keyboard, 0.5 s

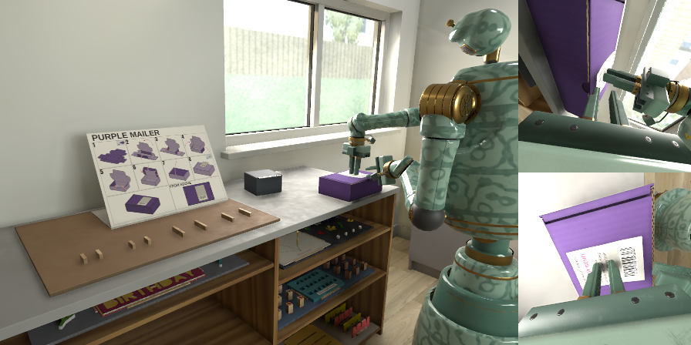R 414 352 1485, -2 100 2, 66 3 -75, 14. L 457 337 1410, -35 30 89, -11 -96 27, 18. Base. Camera 440, 0 23 97, 100 -1 0

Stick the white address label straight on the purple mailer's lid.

R> f1 x1 L> a36 r16 s36 k9 l3
